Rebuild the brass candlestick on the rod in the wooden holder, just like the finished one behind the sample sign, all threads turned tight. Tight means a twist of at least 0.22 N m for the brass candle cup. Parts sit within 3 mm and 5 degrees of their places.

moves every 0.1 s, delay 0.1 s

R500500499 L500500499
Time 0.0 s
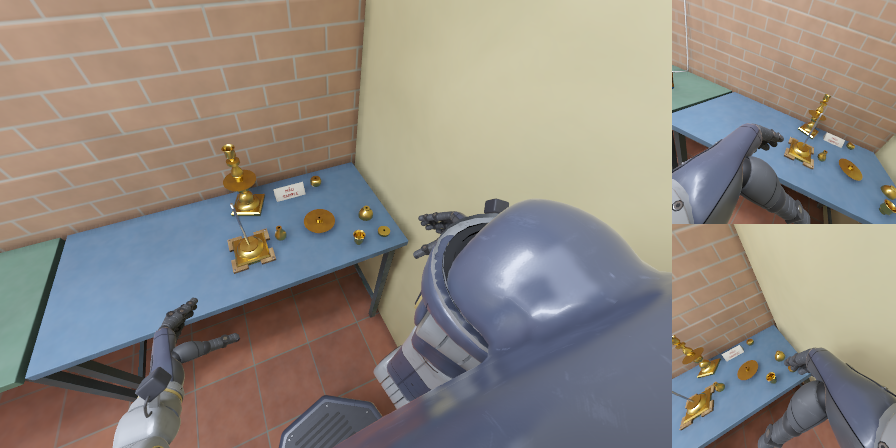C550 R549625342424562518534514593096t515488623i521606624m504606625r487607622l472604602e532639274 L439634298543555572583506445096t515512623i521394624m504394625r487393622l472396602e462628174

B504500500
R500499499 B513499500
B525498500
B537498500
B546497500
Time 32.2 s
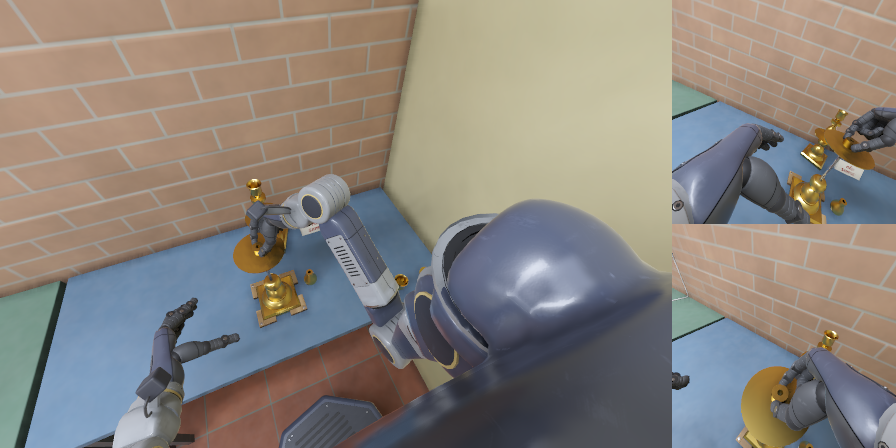C550 R457627337463589473441500581011t515529624i516563625m507545563r490543555l478542551e532637292 L440634298543555572583506445096t515512623i521394624m504394625r487393622l472396602e463628174

hold
R501502500
R501505500
R501506499
R501505499
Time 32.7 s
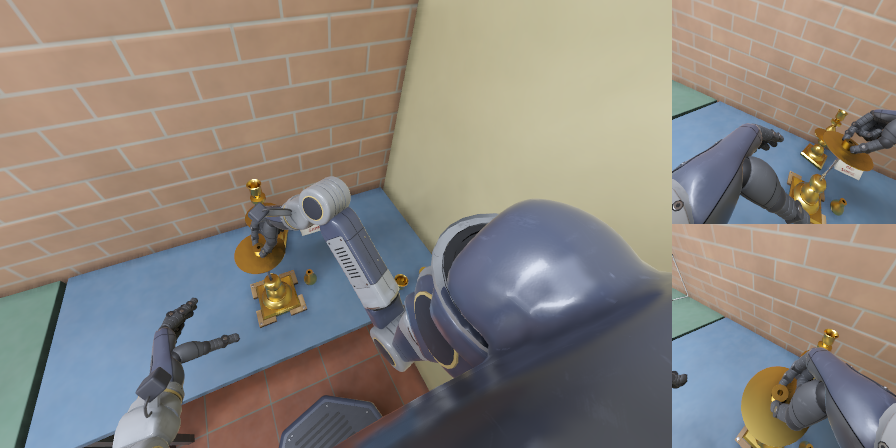C550 R457629338463589473441500581011t515529624i516563625m507545563r490543555l478542551e532637290 L439634298543555572583506445096t515512623i521394624m504394625r487393622l472396602e463628174

R501506499
R501510499
R501520499t504519494
R501530499
R501536499
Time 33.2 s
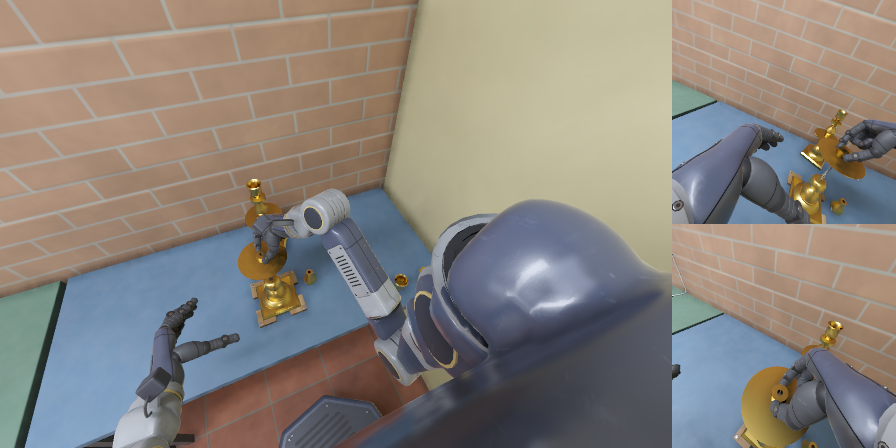C550 R457639338463589473441500581011t517528624i516563625m507545563r490543555l478542551e534638282 L439634298543555572583506445096t515512623i521394624m504394625r487393622l472396602e463628174

R501538499
R501534499
R501528499
R501519499
R501511499
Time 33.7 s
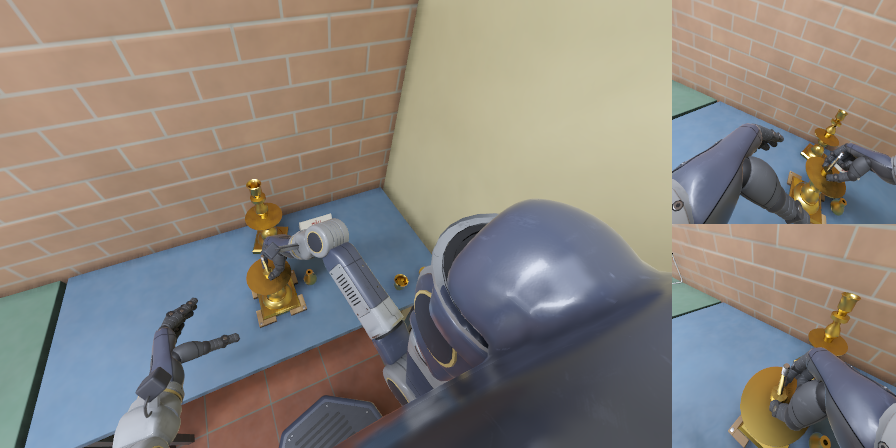C550 R458656337463589473441500581011t517528624i516563625m507545563r490543555l478542551e537639273 L439634298543555572583506445096t515512623i521394624m504394625r487393622l472396602e463628174

hold
R501500499
Rt500519494
hold
R500500499t500514496i501486496
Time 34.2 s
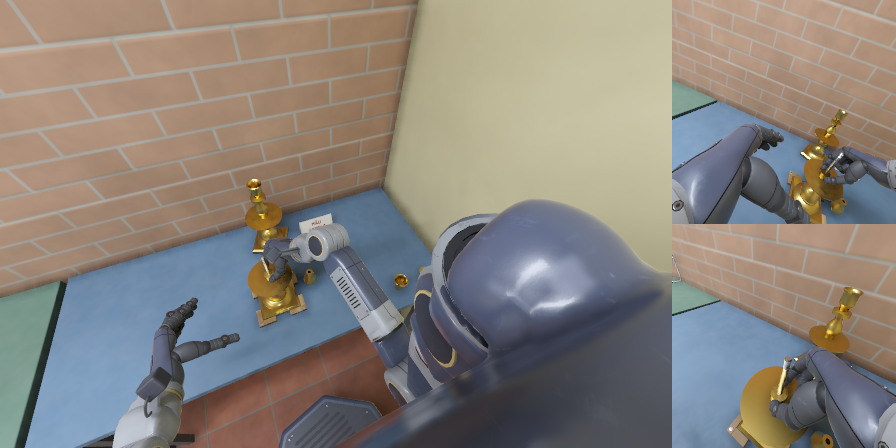C550 R458658338463589473441500581011t517528624i516563625m507545563r490543555l478542551e537639272 L439634298543555572583506445096t515512623i521394624m504394625r487393622l472396602e463628174

Rt500505499i500495499
R500499499t500499500i500501500
Rt501498500i501502500
R502499500500501500500t501497500i501503500
R507495504t501496500i500504500
R514491509t499489500i499512500m500499505r500498504l500499504
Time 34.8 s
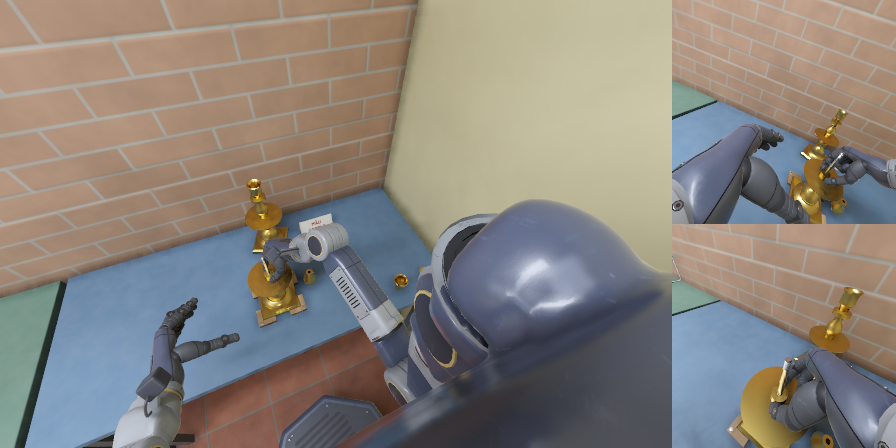C550 R458657338463589473442500581016t517525625i516566626m507545563r490543555l478542551e537639272 L439635298543555572583506445096t515512623i521394624m504394625r487393622l472396602e463628174

R523490515t498482500i499519500m500499506l500499503
R530494519500501500500t498486500m500500506r500498507l501498506
R533507520m500500506r500499504l500500503
R534522519500502500500i500503500m500500505l500500503
R535529517r500500502l500500502
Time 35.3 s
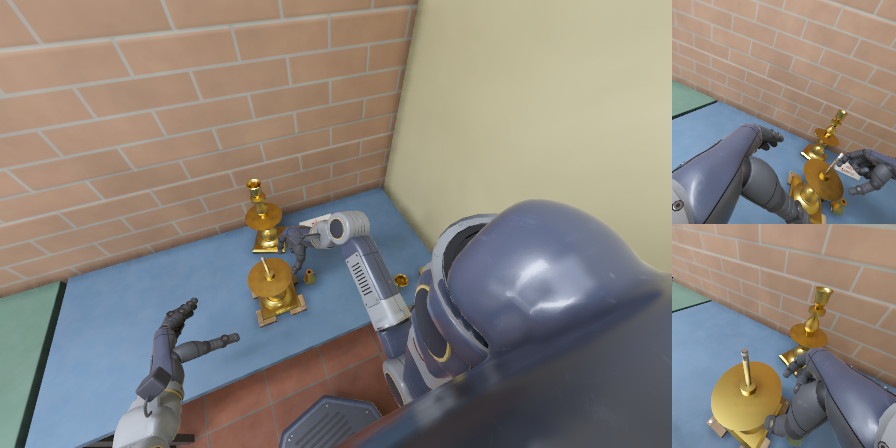C550 R470656346462589474443500582041t515508625i515585626m507544570r490541562l478540557e536639273 L439634298543555572583506445096t515512623i521394624m504394625r487393622l472396602e463628174

R533531516500502499500m500500502r500500502
R528532514500502499500r500500502
R521532510500502500500r500500502l501500501
R511526504
R501518498
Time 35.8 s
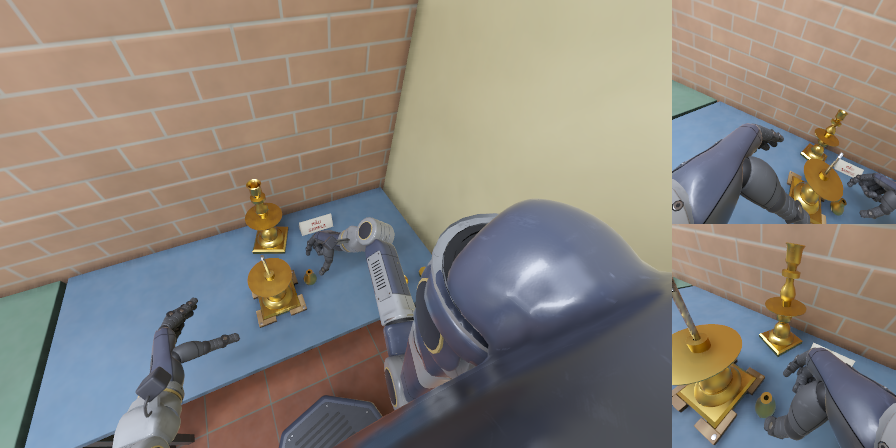C550 R487675355461589475446501584042t515507625i515586626m507544574r490541565l479540559e535639272 L439634298543555572583506445096t515512623i521394624m504394625r487393622l472396602e462628174

R498508497l500499501
R499502498
hold
hold
R497507497t500503500i500497500
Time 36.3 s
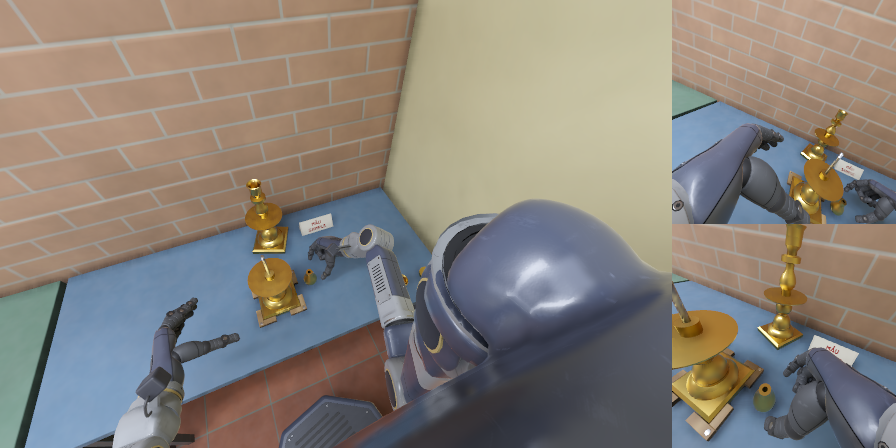C550 R487678355461589475446500584042t515507625i515586626m507544574r490541566l478539560e535639271 L439634298543555572583506445096t515512623i521394624m504394625r487393622l472396602e463628174

R493516494501500500500t500504500
R490521492i500497500
R490522493t500503500i500496500
R492518494t500499500i500501500
R495512495t500504500i500496500l500500499
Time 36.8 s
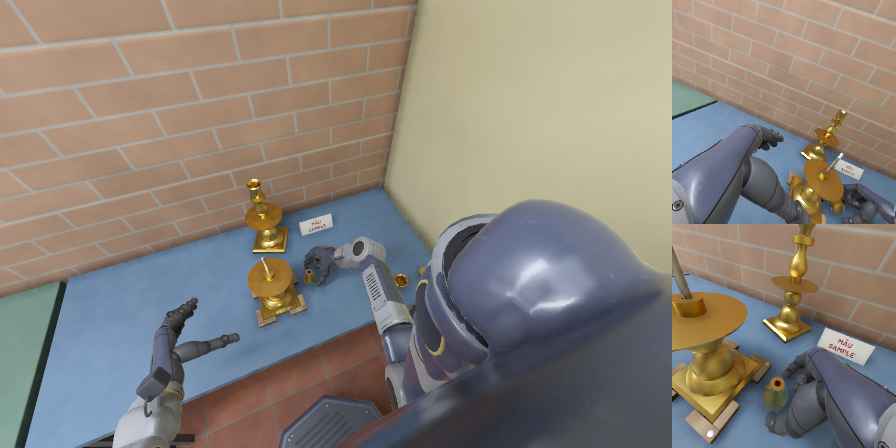C550 R482688352461589475446500584036t515512625i515582626m507544574r490541566l478539560e535639269 L439634298543555572583506445096t515512623i521394624m504394625r487393622l472396602e463628174

R498506497t500502500i500498500
Rt500504499i500495499
Rt500512498i501487498m500500497r500500497l501501498
Rt500499500i500501500m499500500r500499500l501500500
Rt500501501i500498501m500500501
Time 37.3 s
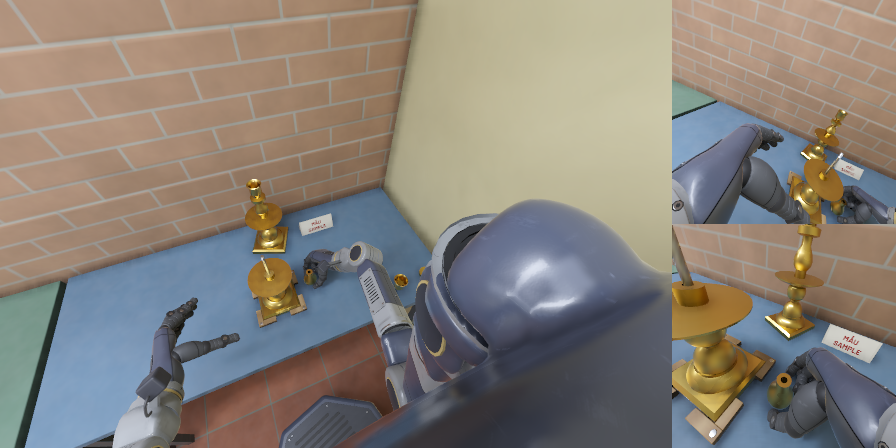C550 R481691351461589475446500584024t515519624i515573625m507544573r490541564l479539558e535639269 L439634298543555572583506445096t515512623i521394624m504394625r487393622l472396602e463628174

Rt500501500i500498500r500500502
Rt501511499i501488498m500500498r500501499l500501499
Rt500503500i500496500m499500500r500500501l500500501
Rt500502500
Rt500509499i500492499m500500499r500500499l500500499
Rt501516497i502484496m501500497r500500497
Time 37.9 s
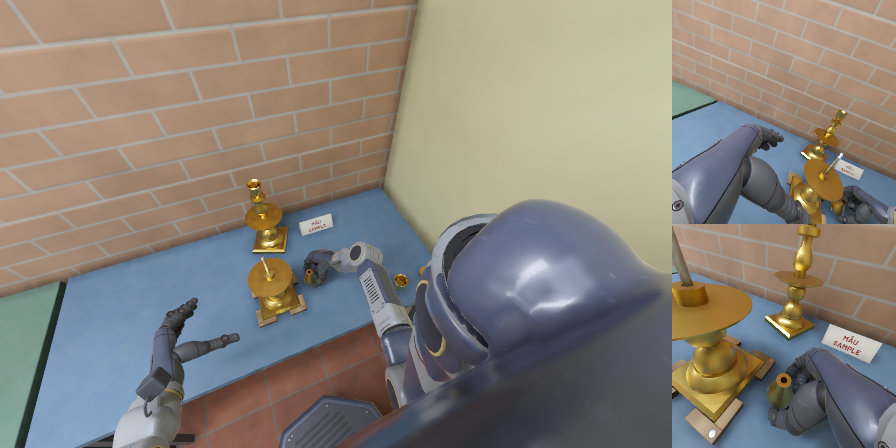C550 R481690351461589476446500584024t515519624i515572626m506544574r490540566l479539560e535638269 L439634298543555572583506445096t515512623i521394624m504394625r487393622l472396602e463628174

Rt501518496i502482495l501500497
R501498499t501520496i502481495m500500497r500500497l501501497
R500489499m500500497r500500497
R500478500m500500497r500500497l500500498
R500466499m500500497r500500497l500500498
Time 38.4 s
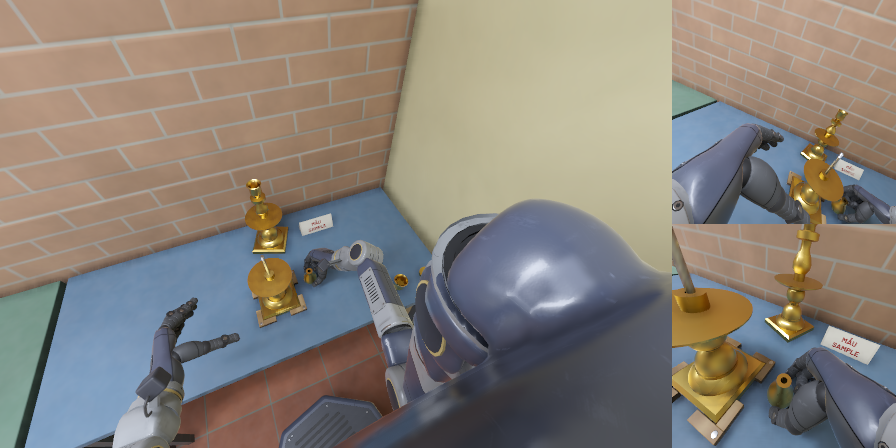C550 R481688351461589476446500584021t515521624i515571625m506544569r490540561l479540555e535638268 L439634298543555572583506445096t515512623i521394624m504394625r487393622l472396602e463628174

R501456499
R501450499500499500500t502519495i503481495m500500497r500501497l500501498
R500448500500498500500
R500448500
R500447499m500501498r499501498l500501498
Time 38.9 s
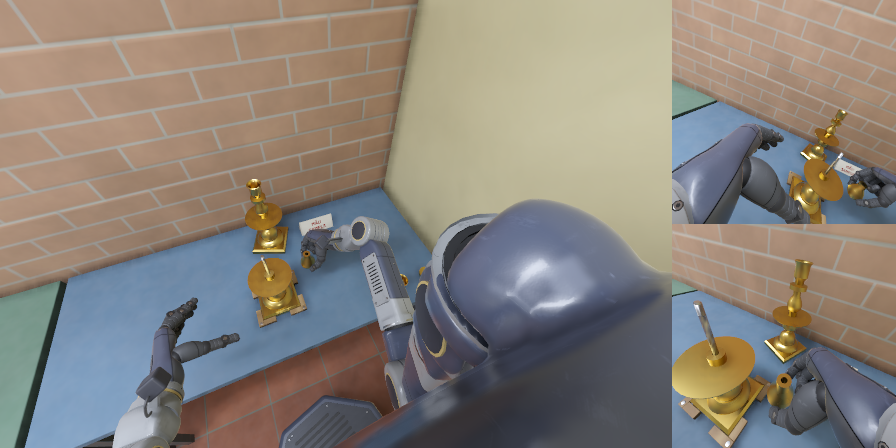C550 R481663351462589475445500584021t515521624i515571625m507544565r490541558l479541553e535639271 L439634298543555572583506445096t515512623i521394624m504394625r487393622l472396602e463628174

R499448498499498500500
R497448497e502498531
R492450494500498500500r500502499
R486454491500498500500
R473464484500497501500
